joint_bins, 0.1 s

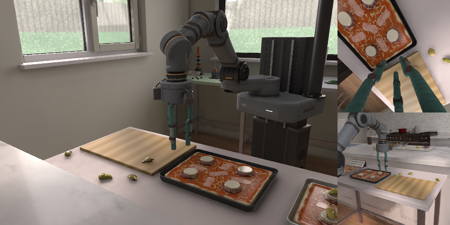R joints 18 -37 41 74 -22 78 60, 621 99 91, -1 0 -100, 89 46 -1, 47. Torso joints 758. Base. Camera 1102 749 421, -54 -79 -28, -82 57 -2

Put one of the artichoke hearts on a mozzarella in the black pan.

123 142 138 110 125 137 124 93 128 128 128 128
